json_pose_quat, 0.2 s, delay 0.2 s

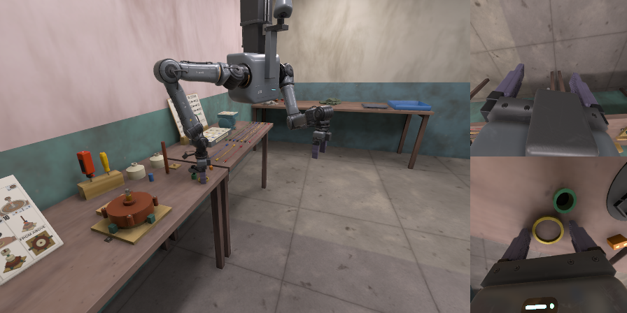R 14 -465 815, 0 0 -100, -79 62 0, 78. L 461 -44 949, 0 0 -100, 7 -100 0, 94. Base. Camera 890 -1097 1374, -65 66 -38, 72 70 -3
{"right": {"position": [0.014, -0.465, 0.815], "rotation": [0.000, -0.438, 0.899, 0.000], "gripper": 0.078}, "left": {"position": [0.461, -0.044, 0.949], "rotation": [0.000, 0.999, 0.034, 0.002], "gripper": 0.094}, "base": [0.000, 0.000, 0.000]}

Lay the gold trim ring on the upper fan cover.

{"right": {"gripper": 0.038}}
